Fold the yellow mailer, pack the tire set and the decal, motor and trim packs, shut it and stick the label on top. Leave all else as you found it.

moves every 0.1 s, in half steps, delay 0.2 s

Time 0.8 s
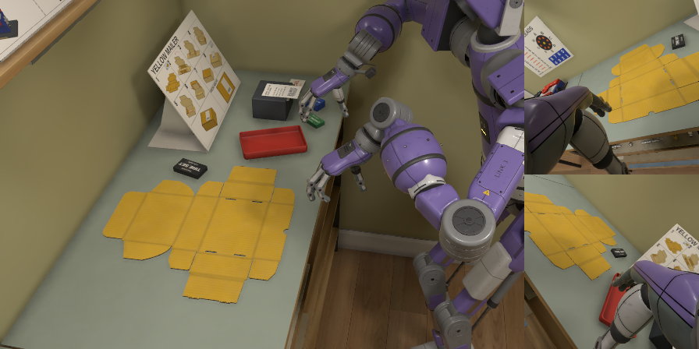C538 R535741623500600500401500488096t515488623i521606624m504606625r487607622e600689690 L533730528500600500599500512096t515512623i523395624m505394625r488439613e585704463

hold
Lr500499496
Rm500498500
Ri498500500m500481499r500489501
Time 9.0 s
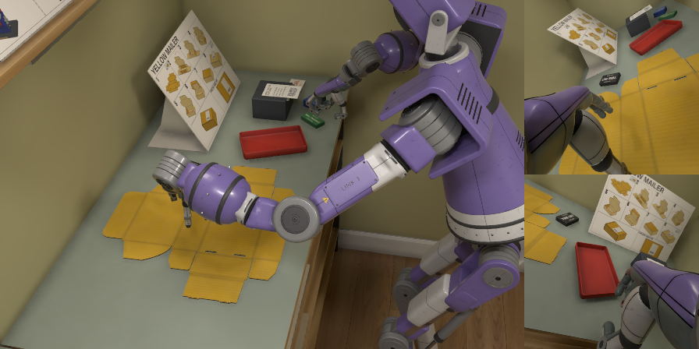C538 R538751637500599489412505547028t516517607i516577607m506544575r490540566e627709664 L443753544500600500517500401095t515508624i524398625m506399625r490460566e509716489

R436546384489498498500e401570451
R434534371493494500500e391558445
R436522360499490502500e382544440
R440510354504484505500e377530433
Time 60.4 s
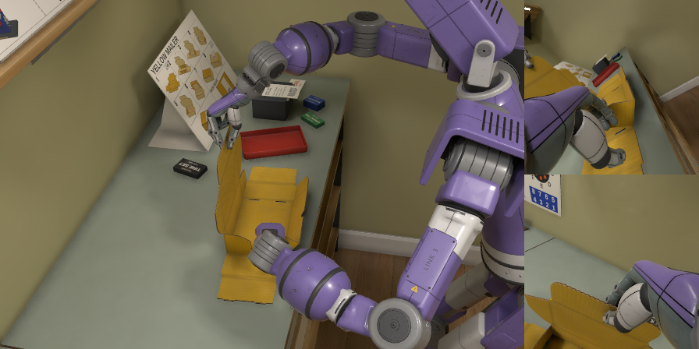C538 R470715556498596474401503517000t514537624i523550625m507550625r490543556e556673609 L495763510494596526496526403038t515480624i524427626m506427625r490460566e549724426

hold
hold
hold
Rt502520492i499493497m499491495 L492480474
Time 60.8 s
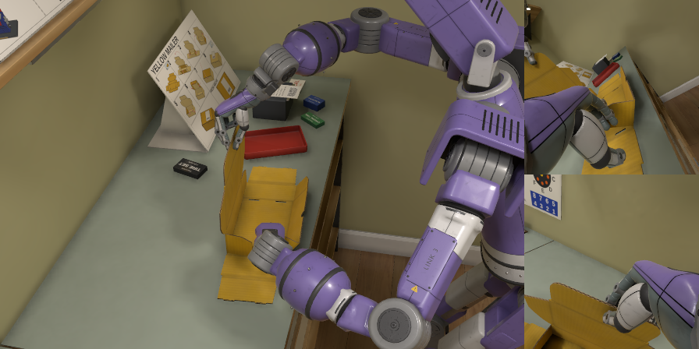C538 R473715555494597475402498518000t514537624i523550625m507550625r490543556e559673612 L495763510494596526497526403038t515480624i524427626m506427625r490460566e549724426

Rt502517493i499494497m499492496 L482462448501500498500
Rt502516495i499495498m498493497 L460464430506500497500
R501504498t501514495i499496498m498494497 L439482430513498494500
R501494498t501513496i499496499 L424492432518498492500
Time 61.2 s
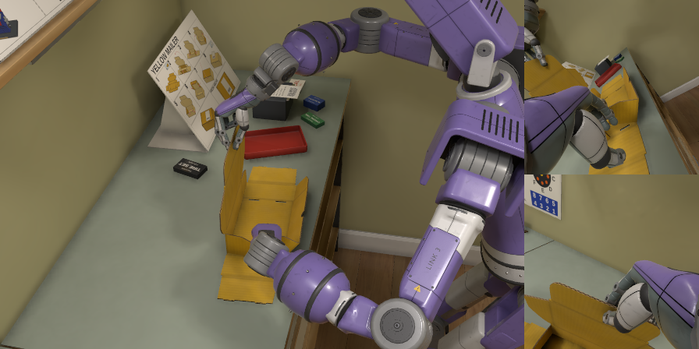C538 R473715556494596475402498518000t514537624i523550625m508550625r490543556e559673612 L494759505494596526497526403038t515480624i524427626m506427625r490460566e549722423

R500482500t501512496 L419500436518498492500
R500470500 L421514454513498494500
R500468500t501511496i499496498 L432528474507498495500
R500470500 L460522493
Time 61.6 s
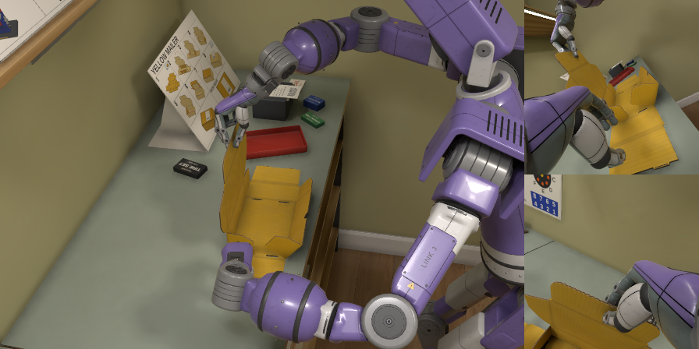C538 R473712555494597475402499518000t514537624i524551626m507551626r490543556e559672612 L477757489499592539500539408038t515480624i524427626m506427625r490460566e545721425

R500470500m499494497
R500466500
R500470500 L501502498
R500482500 L500502500
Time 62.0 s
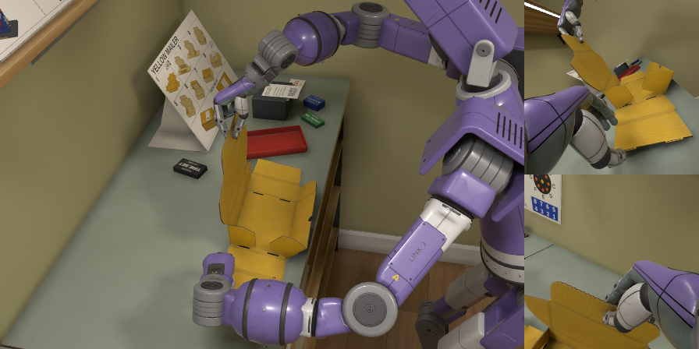C538 R473706555494597475402499518000t514537624i524551625m507551626r490543556e558669612 L470760488500591541501541409038t515480624i524427626m506427625r490460566e537720433

hold
hold
hold
hold
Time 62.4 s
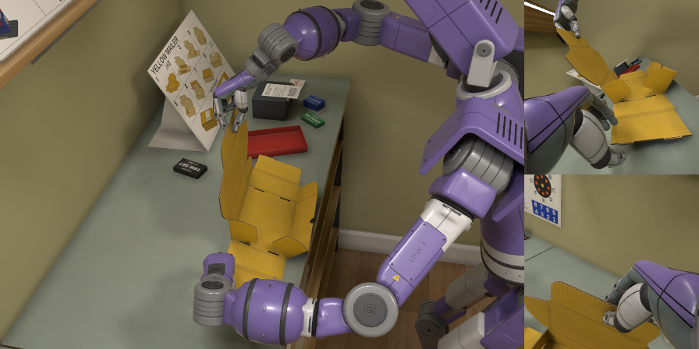C538 R473702555494597475402499518000t514537624i524551625m506551626r490543556e558667611 L470760488500591540501540409038t515480624i524427626m506427625r490460566e537721433

R500500500
L500500500502500501500
R497498501
Rt502510497i499496499
R500498500
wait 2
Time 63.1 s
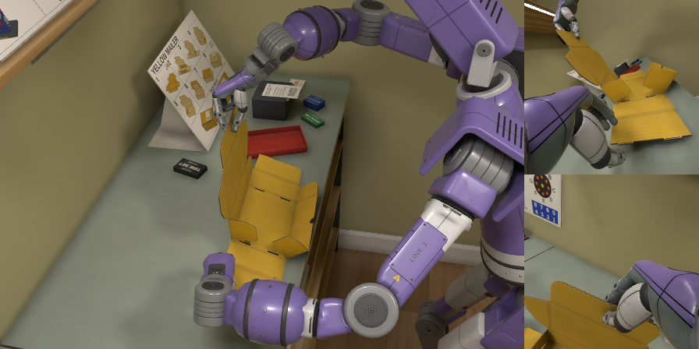C538 R473702555494597475402499518000t515537624i524551626m506551626r490543556e558667611 L470760488500591541501541409038t515480624i524427626m506427625r490460566e538721433

Rt502516494i499494497m499491495r500500501 L502526504503502499500
Rt503523490i497490496m499488493 L507550508504502500500
Rt503524490 L508550518504502500500
Ri497490496m500488493r500500499 L507534527
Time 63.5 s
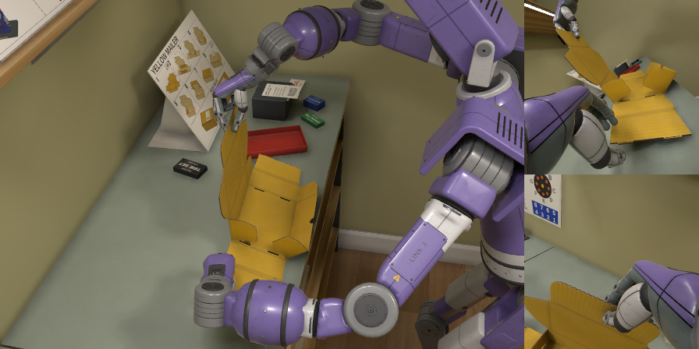C538 R473702555494597475402499518000t515537624i524551626m506550626r490543556e558667611 L470762488500591542500542409038t515480624i524427626m506427625r490460566e537721434

Ri498488495 L507516536
R498504499m502491494 L507500539500500500500
R490520501499498497500 L512472535503500499500
R479538504500496493500e487512486 L515446530504500500500
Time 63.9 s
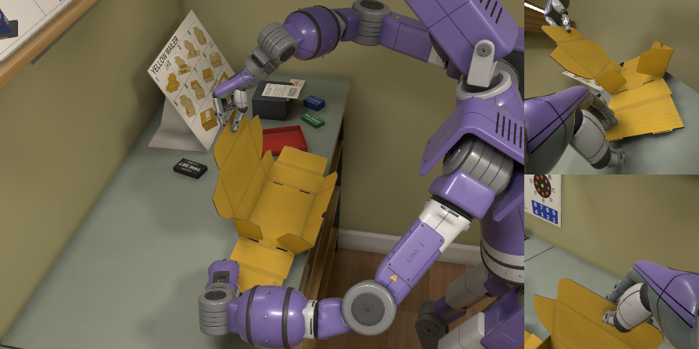C538 R473702555494597475402499518000t516538624i524552626m505549625r490543556e558667611 L471769494500590544500544410038t515480624i524427626m506427625r490460566e538725438

R475546504499496490500 L523436528502500501500e514490469
R475546504499498490500 L532438533497500501500t500498501
R483540502497498494500 L541442540493500500500
R490534501498498496500 L544452544489500498500t500496500
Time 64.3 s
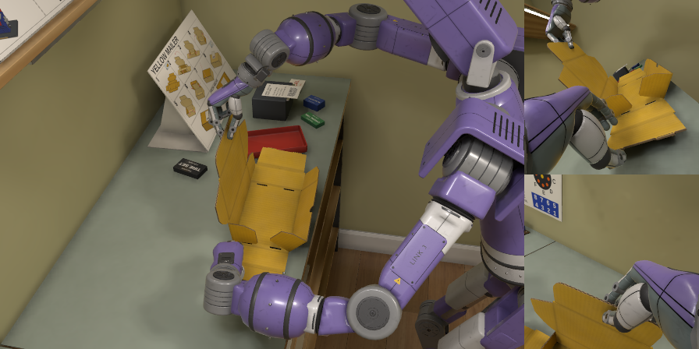C538 R470709556499597474401503516000t515538624i525551626m504549625r490543555e556669608 L475761500500589545500545411040t515482624i524427626m506427625r490460566e540725435

R497520501t502523490m501488494 L545454550487502499500
L542462555485502498500t500495499
R500510496 L529470561484500500500t500495499
L520476565484500500500
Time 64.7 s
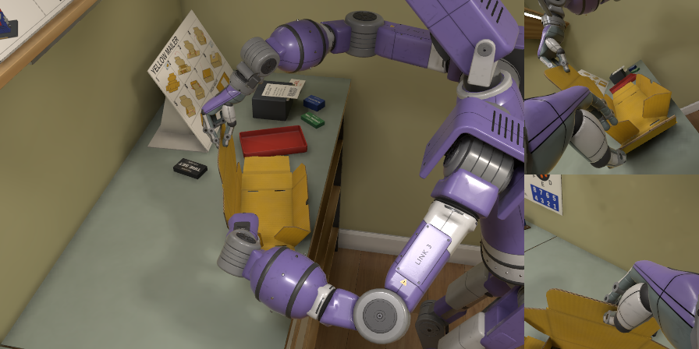C538 R467714557502596473401507514000t514538624i525549625m504551625r490543555e554672606 L483751508500592539500539408040t515482625i524427626m506427625r490460566e542722430

L515482569484500500500
L512484567484500500500t501498500
L507490543488500500500
Rt504523490i496492496m496485492 L501494510
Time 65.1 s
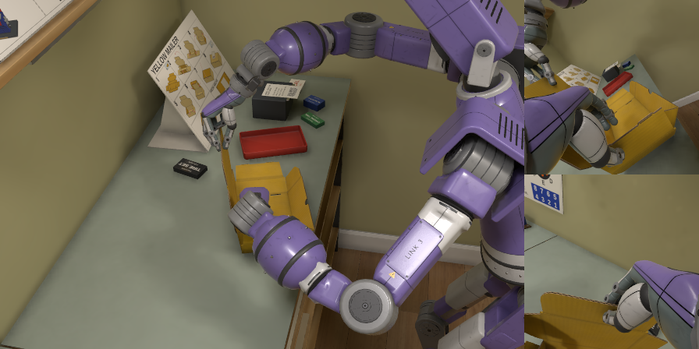C538 R467715556503596473401507514000t514538624i525549625m509552626r490543555e554673606 L489744522500597525499525403037t514479624i524427626m506427625r490460566e536720435

L496490459498502499500
L495482418498504499500t501499500
L491480397497504501500
L489488392496504500500t501500500
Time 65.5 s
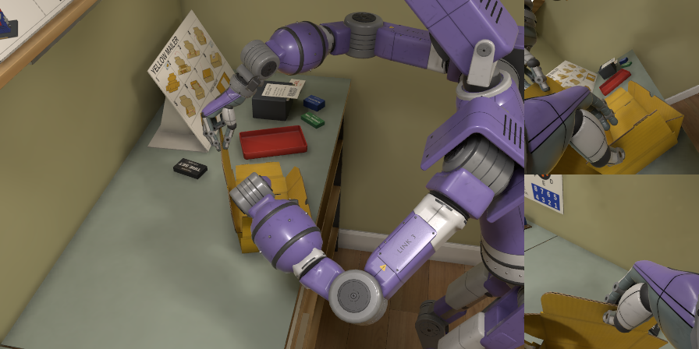C538 R467715556503596473401507514000t514538624i524549625m506552626r490543555e554673606 L490743524500598520499520402036t515478624i524427626m506427625r490460566e533719437

L485504387t500501500
L482522388501502498500t500502500
Ri498492497m499484491 L483546402507502500500
L486568417513500501500
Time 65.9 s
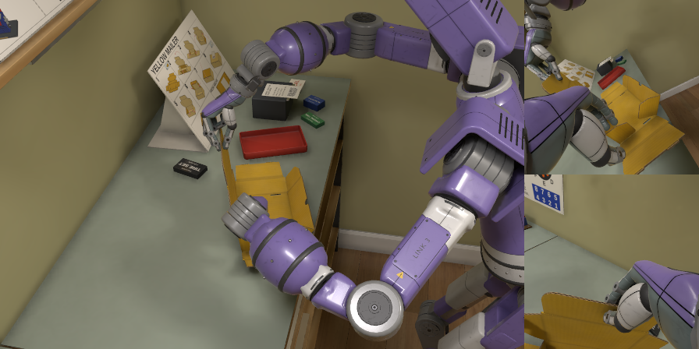C538 R467715556503596473401507514000t514538623i523549625m506552626r490543555e554673606 L488740501501598518496518402036t516478624i524427626m506427625r490460566e539713424

L488584430516500500500
L490584441517500498500
L494552466510500499500
L499520490
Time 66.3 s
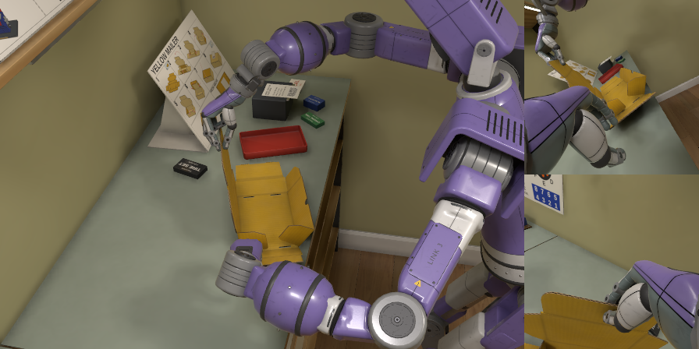C538 R467715556503596473401507514000t514538624i524549625m507552626r490543555e554673606 L484751484501597525496525403038t515480624i524427626m506427625r490460566e546714419

hold
hold
R500502500t504517493i498494497m498487493 L487500479500504500500
R498500499t501506498i499498499m499495498 L475500460500508500500
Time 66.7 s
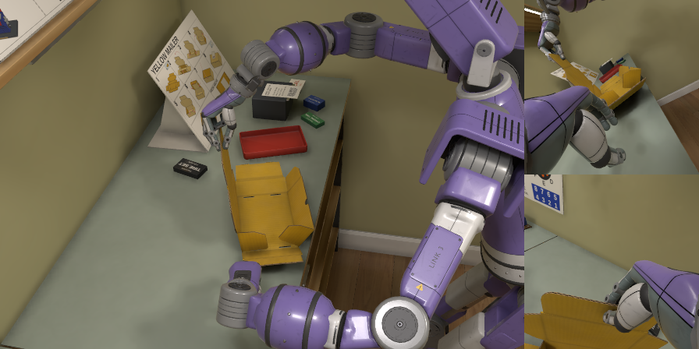C538 R467715556503596473401507514000t514538624i524549625m507552626r490543555e554673606 L484760479501595531496531405038t515480624i524427626m506427625r490460566e548717420

R498498499500500500500t500499500i500501500m500501500 L471500451500508500500
R498498499500498500500t500499500i500501500 L473500454498508499500
R498498499501486498500t500499500i500502500m500502500 L486500473
R499496497499474497500t500498500i500502500m500502500 L494498490
